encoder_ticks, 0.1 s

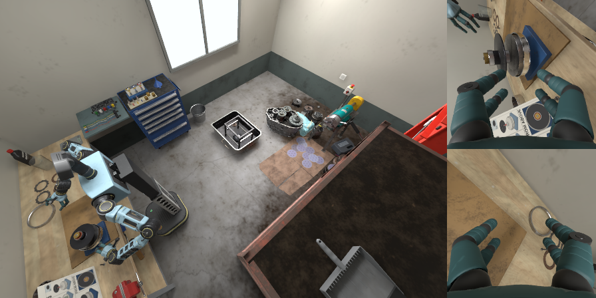R joints 58 70 -82 136 17 -67 125, 487 -216 1128, 77 1 -64, 46 -70 54, 75, tips 19 -46 131, 19 46 131, -19 46 131, -19 -46 131. L joints -67 51 32 124 124 -44 -90, 313 271 1060, 47 -74 -48, -28 39 -88, 48, tips 19 32 131, 19 -32 131, -19 -32 131, -19 32 131. Torso joints 891. Base. Camera -369 864 2365, -30 -45 -84, -79 62 -5
2712,2845,1116,3597,2244,1286,3471,75,19,-46,131,19,46,131,-19,46,131,-19,-46,131,1291,2625,2416,3460,3461,1547,1022,48,19,32,131,19,-32,131,-19,-32,131,-19,32,131,891,0,0,2048

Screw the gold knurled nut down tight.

done
